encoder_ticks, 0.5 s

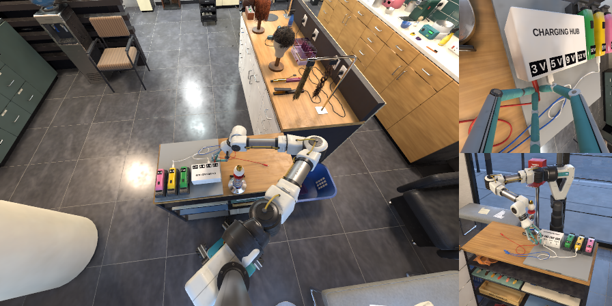R joints 74 87 -87 126 91 -51 23, 488 -324 51, 28 41 -87, 92 14 36, 5, tips 0 -8 198, 12 8 199, -4 1 198. Torso joints 368. Base. Head -42 60. Camera 49 -57 1026, 37 -33 -87, -67 -74 0
2887,3038,1062,3482,3080,1472,2306,5,0,-8,198,12,8,199,-4,1,198,368,0,0,2048,1570,2731

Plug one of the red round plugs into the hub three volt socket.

2899,3015,1077,3428,3173,1427,2227,1,1,-3,197,-5,-3,192,12,-2,192,368,0,0,2048,1570,2731
